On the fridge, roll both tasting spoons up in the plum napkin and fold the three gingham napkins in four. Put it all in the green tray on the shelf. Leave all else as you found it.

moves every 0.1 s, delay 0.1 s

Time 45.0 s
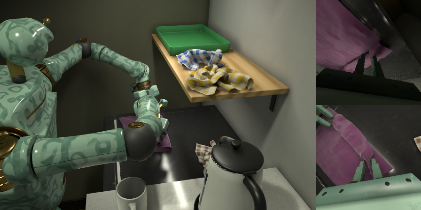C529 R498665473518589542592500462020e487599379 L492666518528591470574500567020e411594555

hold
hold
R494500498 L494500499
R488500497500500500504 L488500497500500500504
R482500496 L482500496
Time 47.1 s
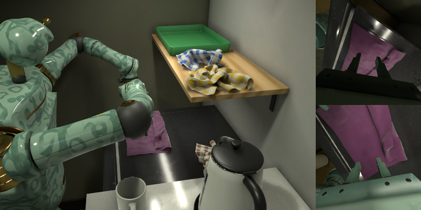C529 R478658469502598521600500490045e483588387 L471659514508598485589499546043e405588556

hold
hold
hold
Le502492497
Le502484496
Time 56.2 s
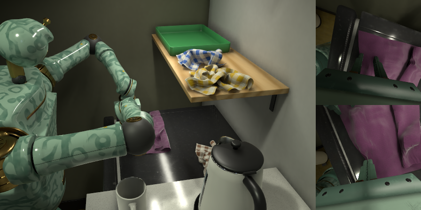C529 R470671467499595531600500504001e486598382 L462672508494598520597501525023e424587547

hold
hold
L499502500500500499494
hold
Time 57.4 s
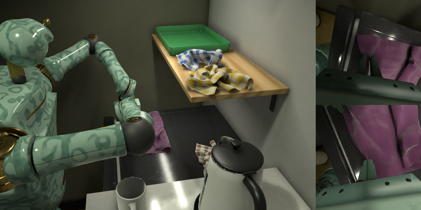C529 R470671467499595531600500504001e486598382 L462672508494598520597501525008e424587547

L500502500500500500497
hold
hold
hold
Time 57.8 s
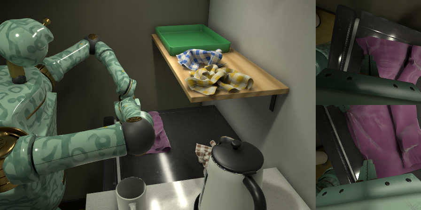C529 R470671467499595531600500504001e486598382 L462672508494598520597501525002e424587547

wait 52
R501494500 L501494501
R502486501 L502486501
R505479502 L506479501
R508477502 L509476502
R512480503 L514480503499500500500
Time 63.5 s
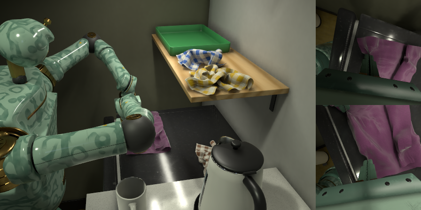C529 R472665468499595531600500503001e486594382 L464666508494598520597501525002e423583547

R517485503 L518486504496500499500
R521490504 L523490505492500498500
R525492504 L526492506490500497500
R527494505 L529494506488500496500
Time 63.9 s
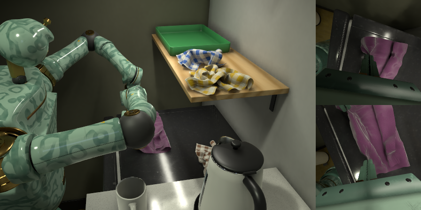C529 R479660469499595531600500504001e486592382 L472660510496599512597501525002e422584548

R527496504 L530496506487500495500
R525500504503502498500 L528500506486499493500
R524504504505504497500 L527504505485498492500
R525507504507505496500 L527506505484498492500
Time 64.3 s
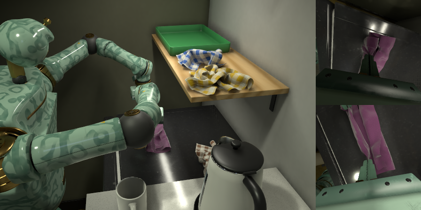C529 R491659471501594533600499502001e486594381 L485659512503600493597499526002e421590550

R526508505508506496500 L528508505485498492500
R525508504506505497500 L527508506489498494500
R525507504504503498500 L527507506493498496500e512508494
R524506504 L527506505e518504490
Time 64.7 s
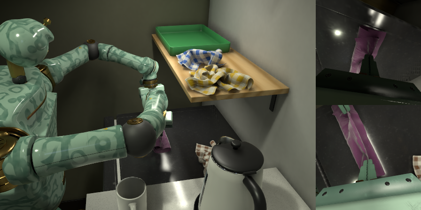C529 R501662473507591541600495495001e486599380 L496663515512596475596496529002e423596549

R524506503 L527506505e522504487
R524507503 L526506505
R525505504 L526504506
R522504504 L524504505
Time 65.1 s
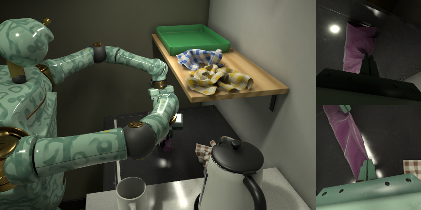C529 R512665475507591542600495494001e485603384 L508665517513595473595495530002e432598543

R520503503 L521504504
R515502502 L516502503
R510502501 L510501502
L505500501
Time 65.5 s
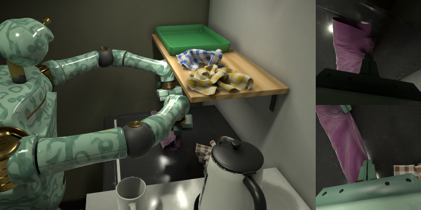C529 R519666477508590542600494494001e484605389 L516667518513596473595495530002e438600538

R501499500
hold
hold
hold
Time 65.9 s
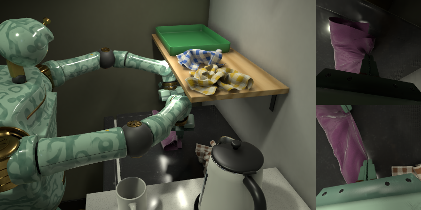C529 R520666477508590542600494494001e484605389 L517667518513596474595495530002e439601538

hold
L500499501
hold
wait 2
R496497498499501496500 L495496499502499496500
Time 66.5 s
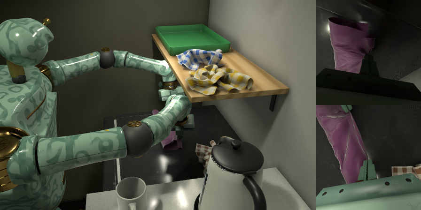C529 R520666477508590542600494494001e484605389 L517667519513596474595495530002e439601538

R491493498498502492500 L490493499504497491500
R485489497497503490500 L483488498505496488500
R481487496497503490500 L479486496506496487500e466485523
R480487494497503491500 L477485494506497489500
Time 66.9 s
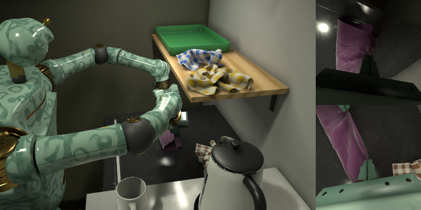C529 R515663476521590539598481491001e485598386 L511663518529594481592479533002e427596547

R479487494498502493500 L476485493506498492500
R478486494498500497500 L476485493505499497500
R478486495497498500500 L475485493504500501500
R477485494496497502500 L474484493504501505500
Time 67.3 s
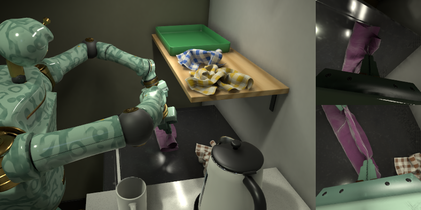C529 R506657473526590535596475491001e485590383 L501657515535593488590470533002e418592552

R476485494495496504500 L473484492505502508500
R476486493494495505500 L472485492507502510500
R475489492494494506500 L472488492507502511500
R474494492494494506500e499495499 L472494491506502511500e502484495
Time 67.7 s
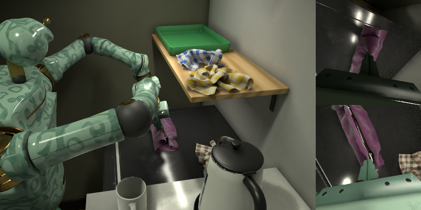C529 R496652470518594530598481500001e484585383 L490651512524597496593479529002e416586551

R474499492495495507500e499496501 L472499490505502510500
R474504491495496508500e499496500 L471504489503501510500
R474506490495496508500e500500500 L471507489501501511500
R473508489496496508500 L471509489500501511500
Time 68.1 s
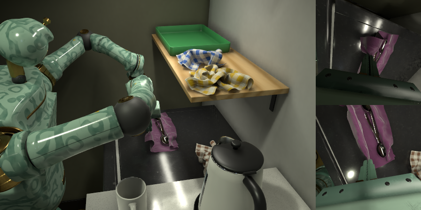C529 R485653467507597524599492507001e484584383 L478652508509600500596491526002e417583550

R474508488497497508500 L472508488500501509500
R475507488498498506500 L473508486500501506500
R476505487 L474507486
R476504485499499501500 L475506485
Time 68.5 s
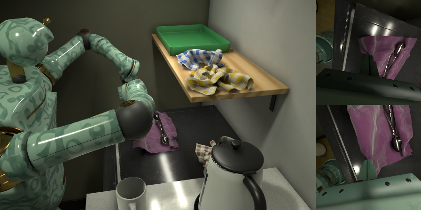C529 R475656462498598521599500510001e485585380 L467656503501600500597499525002e416583551

R477503484 L477504484
R480503484 L480504483
R483503485 L483503484
R487502488 L487502487
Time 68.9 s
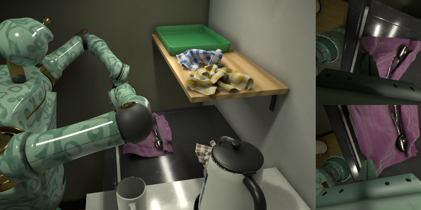C529 R466658455498598521599500511001e485584376 L459658496501600500597499525002e416582551

R491501491 L491501491
R495500495 L495501495
L498500499
hold
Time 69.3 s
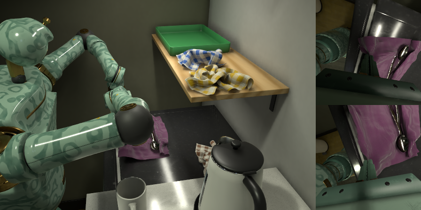C529 R464658453498598520599500511001e485584375 L456658494501600500597499525002e416582550

hold
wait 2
R499495500e499496499 L499495499e500497500
R499488500e497491498 L499489499e498494500
R499481499e495484497 L499481499e497489500
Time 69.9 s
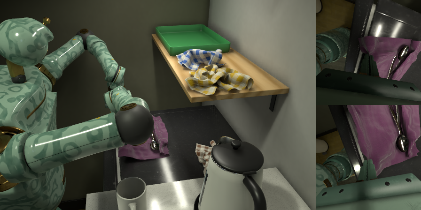C529 R464657453498598520599500511001e485582374 L456657494501600500597500525002e416581550

R498477499500500499500e494481497 L498476500e495487499
R499474499e493480497 L499473500e494484499
R500475500e493479497 L499475500e495483498
R500476500e493478497 L500477499e496482498
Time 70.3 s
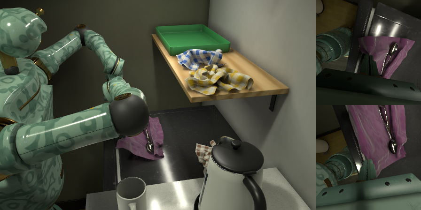C529 R464647453499598520599499511001e482574373 L456647494501600500597499525002e413574550

R499476499e493478497 L500476499e496481498
R500477499e494479497 L500477500e496481498
R500481500e495482498 L500480500e497484498
R500484500e496485499 L500484500e498487499
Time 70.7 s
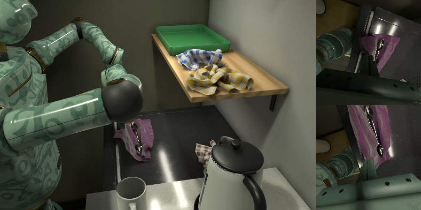C529 R464637453498598520599499511001e479565372 L456637494501600500597499525002e412567549

R500485500e496486499 L500485500e498487499
R500481500e495483498 L499481499e497485499
R499478499e495479498 L499478499e498482499
R499479499e495480498 L499479500e497484499
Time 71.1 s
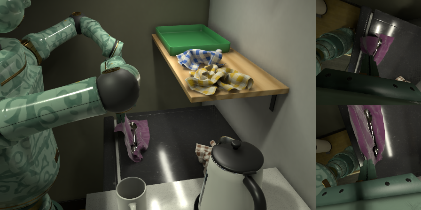C529 R464630453498598520599499511001e477558372 L456630494500600500597500525002e411561549

R500484500500500501500e496483499 L501483500e499486499
R501490500e497490500 L501491500e500492500
R500496500 Le500500500
R500499500
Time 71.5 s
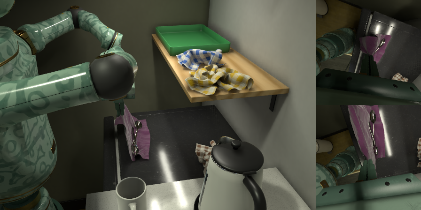C529 R464624453497598520599500511001e476553372 L456624494500600500597500525002e410557548

hold
hold
hold
hold
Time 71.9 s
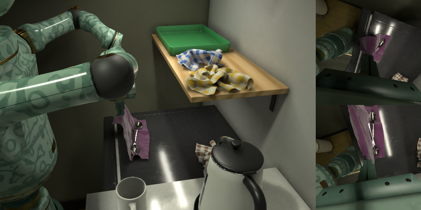C529 R464624453498598520599500511001e476554372 L456625494501600500597499525002e410558548

hold
hold
hold
hold
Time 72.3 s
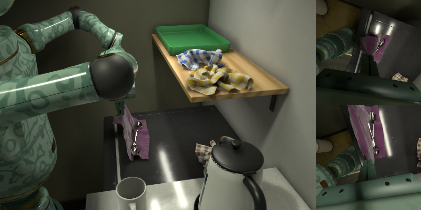C529 R464624453498598520599500511001e476554372 L456625494501600500597499525002e410558548

hold
hold
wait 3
R500497500 L500497500
R501494500 L501494500
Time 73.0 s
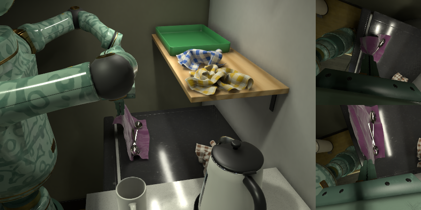C529 R464624453498598520599500511001e476554372 L456624494501600500597499525002e410558548

R502491500 L502491500
R503489500 L502489500
R504488500 L502488500
R503488500 L503488500
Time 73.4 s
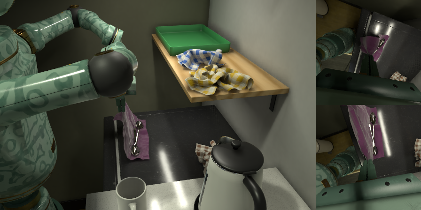C529 R466620453498598520599500511001e476551371 L457620494501600500597499525002e410555548

R503489501 L503489500
R503488501 L502488501
R503488501 L502488501500500501500
R503488500 L503488501
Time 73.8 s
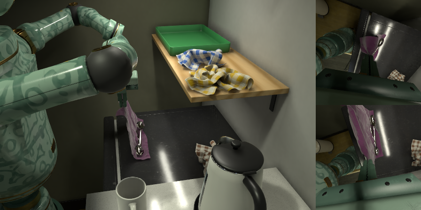C529 R467615454498598520599500511001e475549371 L459615495500600500597500525002e410553547

R503489500 L503489500
R503489501 L503488500
R503488501 L502488500
R503488501 L502488500
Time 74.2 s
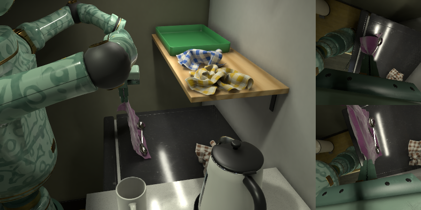C529 R469611454498598520599500511001e475546371 L460611495500600500597500525002e411551547

R503488500 L503489501
R503488500 L503488501
R504488500 L503488500
R503489501 L502489500
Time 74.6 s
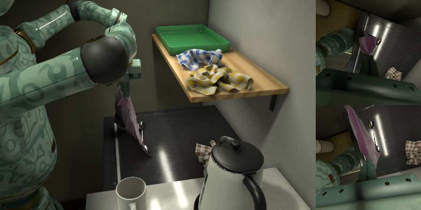C529 R470606454498598520599500511001e474544371 L461606495500600500597500525002e411548546

R503490501 L502490500
R502491501 L502491501
R502493500 L502493500
R501495500 L501495500500501500500
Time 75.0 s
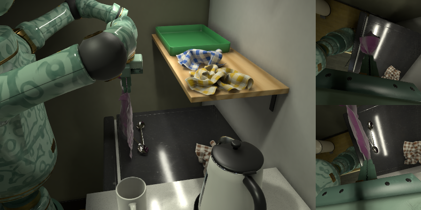C529 R471602455498598520599500511001e473542371 L463603495500600500597500525002e411547545

hold
hold
hold
hold
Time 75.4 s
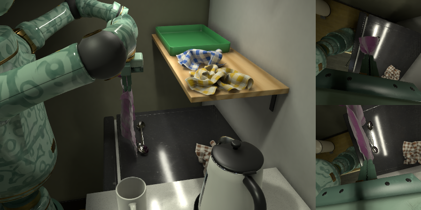C529 R472602455498598520599500511001e473542371 L463602495500600500597500524002e411546545

hold
hold
hold
hold
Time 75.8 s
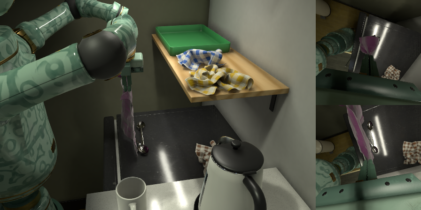C529 R472602455498598520599500511001e473542371 L463602495500600500597500524002e411546545

hold
hold
hold
hold
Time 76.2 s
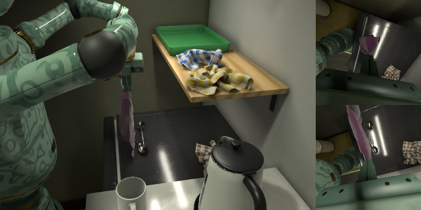C529 R472602455498598520599500511001e473542371 L463602495500600500597500524002e411546545

hold
hold
hold
hold
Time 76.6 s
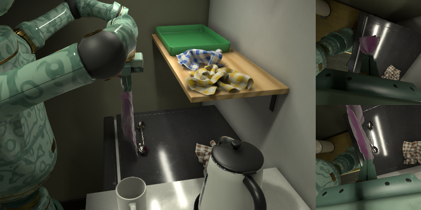C529 R472602455498598520599500511001e473542371 L463602495500600500597500524002e411546545

hold
hold
hold
hold
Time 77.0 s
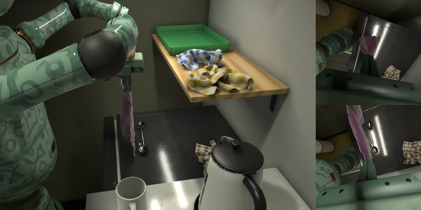C529 R472602455498598520599500511001e473542371 L463602495500600500597500524002e411546545

hold
hold
hold
hold
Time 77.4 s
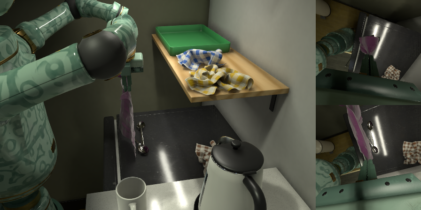C529 R472602455498598520599500511001e473542371 L463602495500600500597500524002e411546545

hold
hold
hold
hold
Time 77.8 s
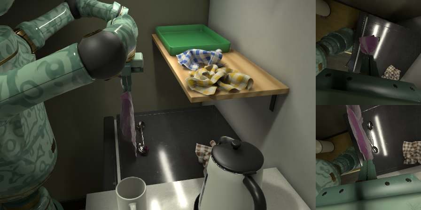C529 R472602455498598520599500511001e473542371 L463602495500600500597500524002e411546545

hold
hold
hold
hold
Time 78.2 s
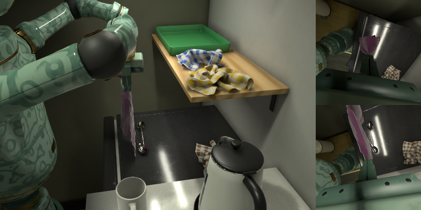C529 R472602455498598520599500511001e473542371 L463602495500600500597500524002e411546545

hold
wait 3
R501502502501501498500 L503503503501500498500
R502506505501503495500 L507507506501501495500
R504511507501504492500 L512511509502502492500
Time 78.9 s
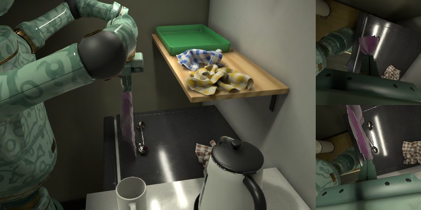C529 R472602455500598521600498510001e473542371 L464603496502600501597498524002e411548546

R507514508501505490500 L516513510502503489500
R511515507501505488500 L518514508503503488500
R514514505501504487500 L519514506503502488500
R517513504501504487500 L520513504503501487500
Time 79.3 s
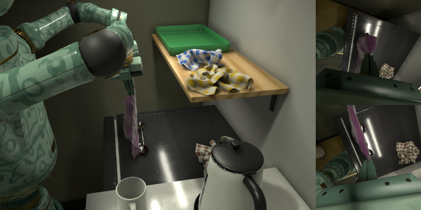C529 R476608458516596521599483503001e472542375 L470609500516599504597483520002e410553548

R520513504501504487500 L521513504503501487500
R522512505501504487500 L522513505502501487500
R522512505501504487500 L522513505502501487500
R522513504501504488500 L521513505502501487500
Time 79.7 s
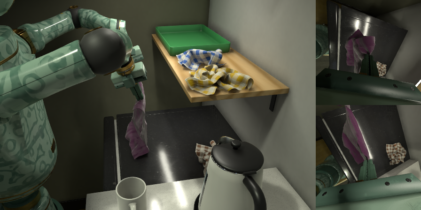C529 R485614460534592521594465497001e472543380 L480615501534594506592465518002e410559549

R521513504501503488500 L520512504503501488500
R520513504501504489500 L520513504502501488500
R519514504500504489500 L520514504502501489500
R519514504500503490500 L519514505502501489500
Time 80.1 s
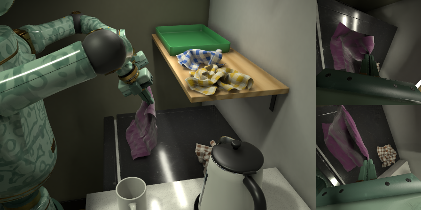C529 R493620462550584520587451492001e471546385 L488620503549587509585450515002e411565549

R518514504500503490500 L519514504502502490500
R517514503501503491500 L518514504501501490500e501511499
R517513503501503491500 L517514504501501491500
R515513503500503492500 L516513504501501492500
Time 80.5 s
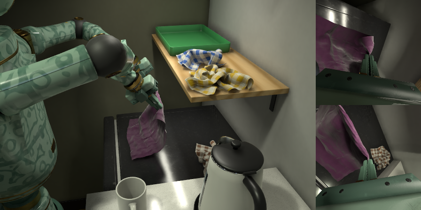C529 R501626464561577518579440488001e470550390 L496627505561579509578438512002e411570548

R514512503500502493500 L514512503501501493500
R510509502500502495500 L510508502501501495500
R506505501500501497500 L506505501501500496500
R503502500500501498500 L503502500
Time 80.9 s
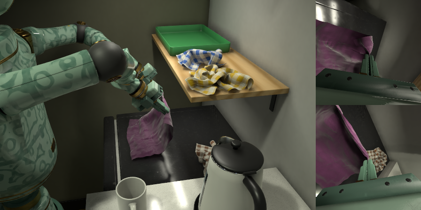C529 R507631465568571515573433486001e470554394 L502631506568573509572432510002e412574548

hold
hold
hold
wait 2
R503503500 L503503501
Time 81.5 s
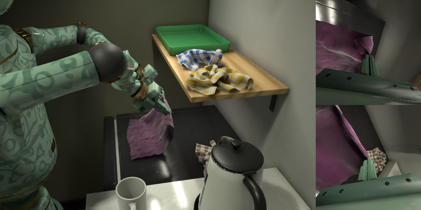C529 R507631465569570515572432485001e470554394 L502632506569572510571431510002e413575547

R508507500 L508506501
R513511501 L513511501
R517513501 L516513501
R518515501 L517514502
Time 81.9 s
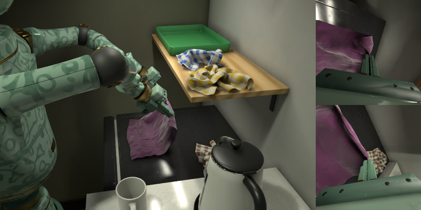C529 R512635465569571515572432485001e470559395 L507636507568572510571431510002e416577545

R517515501 L516515501
R516516501 L515516501
R516517501 L515516501
R516516501 L515516501
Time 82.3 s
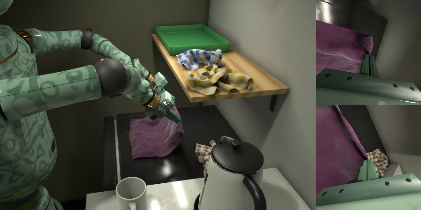C529 R519642466569571515572432485001e470567396 L514643507568572510571431510002e421580541

R515516501 L514516502
R514517501 L514517502
R514518501 L513517501
R513516500 L512515501
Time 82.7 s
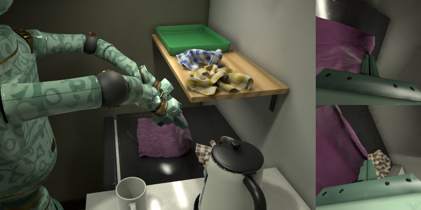C529 R526650467569571515572432485001e469575398 L520650508568572510571431510002e425584537

R510514500 L509514501
R507511500 L507510501
R505507500 L504507501
R503503500 L502503500
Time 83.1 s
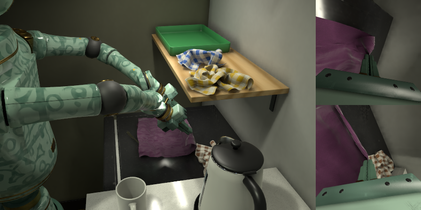C529 R529655467569570516572432485001e467581399 L523655508569572510571431510002e427587534

hold
hold
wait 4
R499499500499500500510 L500499500500500500507
R499499500499500500508
